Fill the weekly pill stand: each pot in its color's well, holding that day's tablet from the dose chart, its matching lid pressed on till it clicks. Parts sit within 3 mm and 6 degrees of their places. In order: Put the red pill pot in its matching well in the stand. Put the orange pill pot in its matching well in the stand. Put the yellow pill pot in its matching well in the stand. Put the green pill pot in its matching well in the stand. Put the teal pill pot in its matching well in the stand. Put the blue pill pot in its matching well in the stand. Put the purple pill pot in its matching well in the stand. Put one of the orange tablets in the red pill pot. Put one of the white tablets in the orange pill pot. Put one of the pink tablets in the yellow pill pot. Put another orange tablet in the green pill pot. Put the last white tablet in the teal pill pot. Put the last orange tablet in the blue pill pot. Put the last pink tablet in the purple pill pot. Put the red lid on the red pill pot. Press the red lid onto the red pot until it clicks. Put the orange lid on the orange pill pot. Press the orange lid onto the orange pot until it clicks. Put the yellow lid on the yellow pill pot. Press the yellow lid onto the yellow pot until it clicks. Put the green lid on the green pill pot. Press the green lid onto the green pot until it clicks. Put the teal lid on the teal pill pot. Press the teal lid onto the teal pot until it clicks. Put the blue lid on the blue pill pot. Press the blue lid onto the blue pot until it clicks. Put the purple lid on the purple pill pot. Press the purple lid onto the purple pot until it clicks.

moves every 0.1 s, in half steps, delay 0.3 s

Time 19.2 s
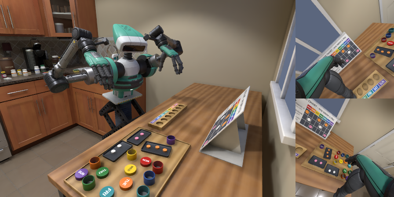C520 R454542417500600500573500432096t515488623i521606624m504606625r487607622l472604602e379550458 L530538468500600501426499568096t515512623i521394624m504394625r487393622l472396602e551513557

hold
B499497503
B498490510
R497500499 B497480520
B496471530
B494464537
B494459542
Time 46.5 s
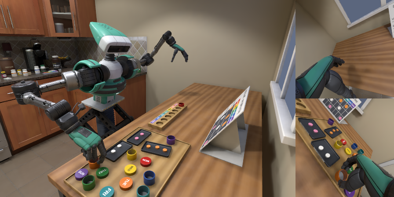C520 R451604374500600500597500476034t515521625i524570626m506572626r490540566l479539560e360555428 L565538584500600500400500501096t515512623i521394624m504394625r487393622l472396602e501541639

R501474502r500500497
R504450507l501501498e502504499
R521436527r500500497l500500498e506504494
R538436549
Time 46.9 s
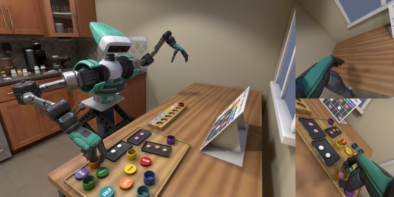C520 R450604374500600500597500476032t515524624i523570625m506571625r490540562l479539556e360555428 L565538584500600500400500501096t515512623i521394624m504394625r487393622l472396602e501541639

R553456569m500493498r500501497l500500498
R562482579
R568494582
R567500583r499501499l500501499e527494476
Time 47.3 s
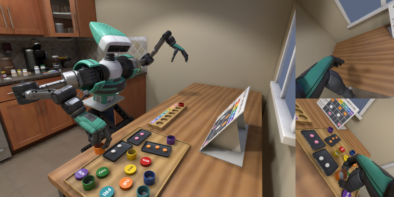C520 R456591382500600500597500476032t515523624i523570625m506571625r491540559l479539554e361555427 L565538584500600500400500501096t515512623i521394624m504394625r487393622l472396602e501540640

R565502584e532498473
R565500584
R568498585r500501499l500501499
R568500585
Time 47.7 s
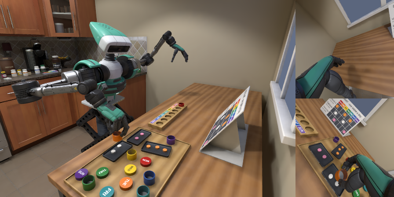C520 R471590400500600500597500476032t515523624i523570625m506571625r490541557l479540552e365553423 L565538584500600500400500501096t515512623i521394624m504394625r487393622l472396602e501541640

R567500583
R565500584
R566500586
R567502583
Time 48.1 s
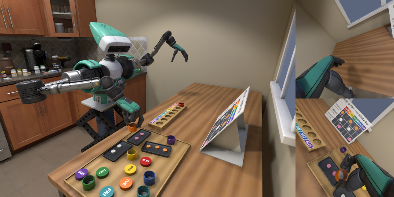C520 R486590418500600500597500477032t515523624i523570625m506571625r490542556l478542551e376550415 L565538584500600500400500501096t515512623i521394624m504394625r487393622l472396602e501541639

R567502583e604480477
R565502584
R565502584
R566504586
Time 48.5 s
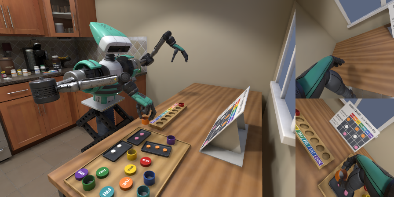C520 R500590437499600500597500477032t515523624i523570625m506571625r490542556l478542551e396547408 L565538584500600500400500501096t515512623i521394624m504394625r487393622l472396602e501541639

R568504585e618484518
R565506584e611486527
R565506584e608490536
R565506584502500499500e604494546
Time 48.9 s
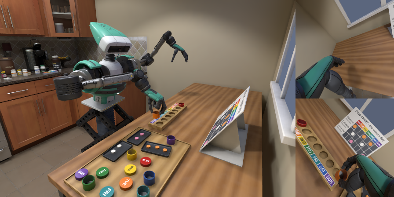C520 R515591455499600500597501477032t515523624i523570625m506571625r490542556l478542551e421543407 L565538584500600500400500501096t515512623i521394624m504394625r487393622l472396602e501541639

R565504584t500513497r500501499e595496549
R565506584e590500557
R565506584e586500566
R565506584e576500568
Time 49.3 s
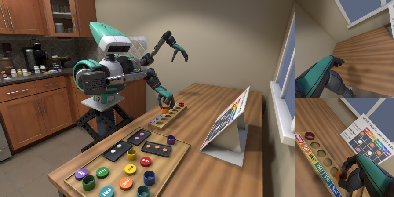C520 R531593475499600500597501477032t515523624i523570625m506571625r490542556l478542551e450540417 L565538584500600500400500501096t515512623i521394624m504394625r487393622l472396602e501541639

R563504581
R558504574
R546504558502500499500
R532502539
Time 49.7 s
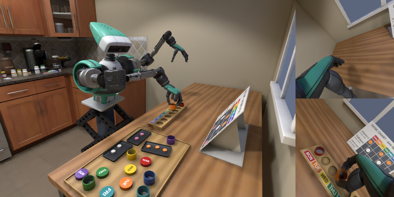C520 R544594492499600499597501477032t515523624i523570625m506571625r490543556l478542551e465540429 L565538584500600500400500501096t515512623i521394624m504394625r487393622l472396602e501541639

R516500518
hold
hold
R499500498
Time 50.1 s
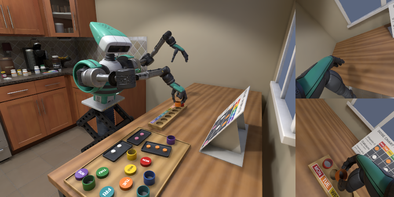C520 R554595503499600500597501477032t515523624i523570625m506571625r490543556l478542551e475542443 L565538584500600500400500501096t515512623i521394624m504394625r487393622l472396602e501541639

hold
hold
hold
R503508512498500501500
R507518522497500502500
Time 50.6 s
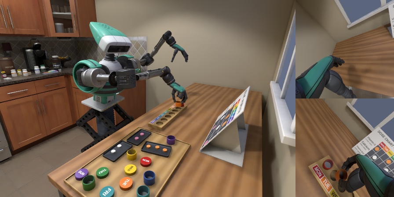C520 R554595503500600500597500477032t515523624i523570625m506571625r490543556l478542551e475542442 L565538584500600500400500501096t515512623i521394624m504394625r487393622l472396602e501541639

R506522517
R501522506e504504507
R500522500
R499520498
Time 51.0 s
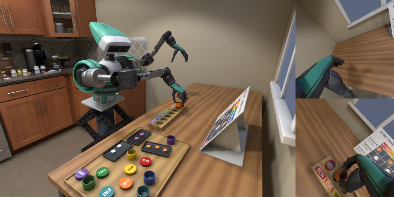C520 R555597506499600498597501477032t515523624i523570625m506571625r490543556l478542551e477543445 L565538584500600500400500501096t515512623i521394624m504394625r487393622l472396602e501541639

R499516498
R500510500t500510498i500496499m500495498
R500506500t500503500i500499500m500498500
R500504500t500499500i500501500m500501500
